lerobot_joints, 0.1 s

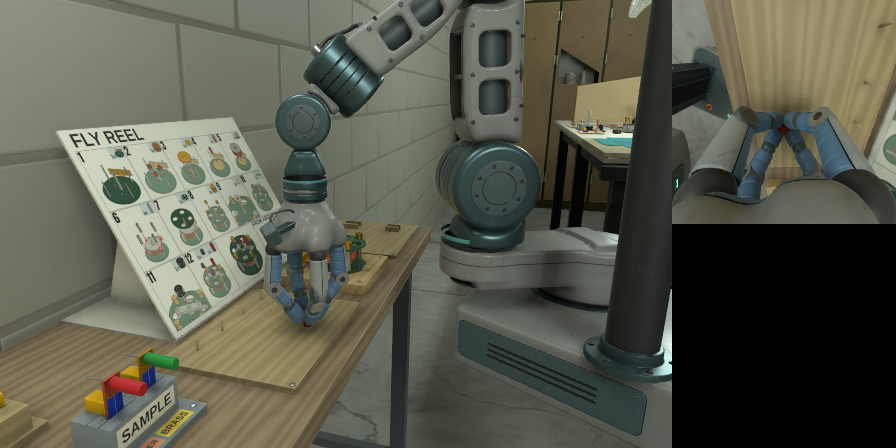R joints -57 4 -4 141 0 43 69, 297 331 26, 0 0 -100, 96 -28 0, 8, tips 0 -13 157, 13 0 157, 0 14 157, -14 0 157. Torso joints 583. Base. Camera -233 713 317, 75 -62 -25, -64 -77 -1
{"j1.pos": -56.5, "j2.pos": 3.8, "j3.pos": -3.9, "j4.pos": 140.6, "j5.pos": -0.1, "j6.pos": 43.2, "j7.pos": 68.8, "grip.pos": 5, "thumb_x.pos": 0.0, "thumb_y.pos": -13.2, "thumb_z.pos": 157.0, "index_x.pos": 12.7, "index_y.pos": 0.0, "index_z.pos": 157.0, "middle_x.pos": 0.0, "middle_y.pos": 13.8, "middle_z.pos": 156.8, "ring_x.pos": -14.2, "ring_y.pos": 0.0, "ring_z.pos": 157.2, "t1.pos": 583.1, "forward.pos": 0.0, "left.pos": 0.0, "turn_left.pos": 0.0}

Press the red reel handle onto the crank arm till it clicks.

{"j1.pos": -56.5, "j2.pos": 3.8, "j3.pos": -4.9, "j4.pos": 140.2, "j5.pos": -0.1, "j6.pos": 44.5, "j7.pos": 68.9, "grip.pos": 0, "thumb_x.pos": 0.0, "thumb_y.pos": 0.8, "thumb_z.pos": 149.2, "index_x.pos": -8.1, "index_y.pos": 0.0, "index_z.pos": 144.0, "middle_x.pos": 0.0, "middle_y.pos": -6.6, "middle_z.pos": 144.0, "ring_x.pos": 6.6, "ring_y.pos": 0.0, "ring_z.pos": 144.2, "t1.pos": 583.2, "forward.pos": 0.0, "left.pos": 0.0, "turn_left.pos": 0.0}
